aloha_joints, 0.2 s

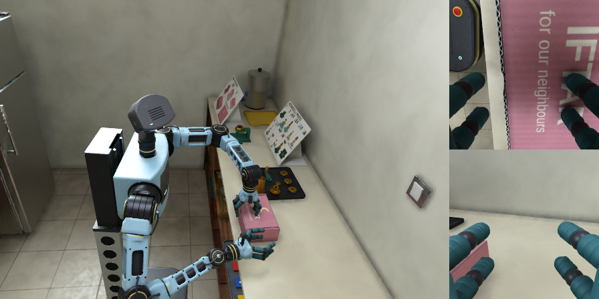R joints -5 42 -21 121 -25 -11 151, 537 -157 145, 90 43 0, 43 -90 -1, 60, tips 18 -38 131, 19 38 131, -19 38 131, -19 -38 131. L joints 86 26 -91 92 -94 87 74, 478 59 93, 1 0 -100, 99 12 1, 70, tips 19 44 131, 19 -42 131, -19 -42 131, -19 44 131. Torso joints 662. Base. Camera 282 -998 1093, 5 84 -53, 100 -1 9
[1.504, 0.445, -1.596, 1.614, -1.647, 1.514, 1.294, 0.63, 0.019, 0.044, 0.131, 0.019, -0.042, 0.131, -0.019, -0.042, 0.131, -0.019, 0.044, 0.131, -0.095, 0.738, -0.365, 2.108, -0.431, -0.188, 2.636, 0.53, 0.018, -0.038, 0.131, 0.019, 0.038, 0.131, -0.019, 0.038, 0.131, -0.019, -0.038, 0.131, 0.662, 0.000, 0.000, 0.000]

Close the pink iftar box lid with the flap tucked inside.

[1.493, 0.438, -1.601, 1.596, -1.643, 1.511, 1.284, 0.61, 0.019, 0.042, 0.131, 0.019, -0.043, 0.131, -0.019, -0.043, 0.131, -0.019, 0.040, 0.132, -0.094, 0.738, -0.366, 2.107, -0.431, -0.187, 2.637, 0.54, 0.018, -0.038, 0.131, 0.019, 0.038, 0.131, -0.019, 0.038, 0.131, -0.019, -0.038, 0.131, 0.662, 0.000, 0.000, 0.000]
